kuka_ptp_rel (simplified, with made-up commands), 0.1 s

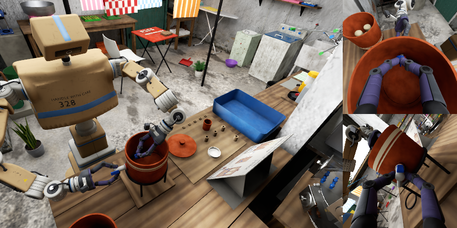R joints 69 28 -108 71 31 33 -132, 507 -5 180, 23 97 6, 54 -7 -84, 14, tips 0 -15 145, 0 15 146. L joints 106 4 -125 25 -56 81 125, 533 98 257, -12 -71 -69, -98 20 -3, 0, tips 0 7 145, 0 -7 146. Torso joints 480. Base. Camera 970 -132 907, -57 50 -65, 60 79 9

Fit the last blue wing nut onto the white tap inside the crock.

R: GRIP(0.0)
L: PTP_REL {A1 -1.79, A2 -0.26, A3 0.74, A4 -0.91, A5 -0.71, A6 -1.22, A7 -0.90}
